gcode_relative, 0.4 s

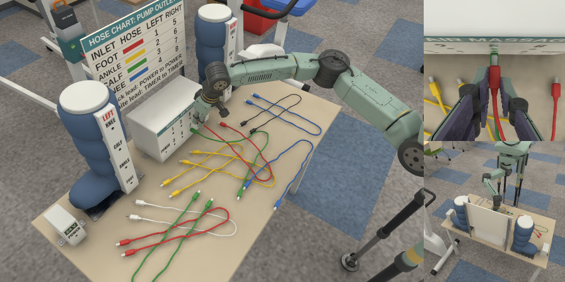R 899 140 119, 29 0 -96, 0 -100 0, 13. Base. Camera 411 758 913, 37 -54 -76, -81 -59 2

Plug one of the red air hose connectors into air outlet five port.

G91 G1 X17.9 Y-0.1 Z-0.1 A0.0 B0.0 C0.0 S6.3
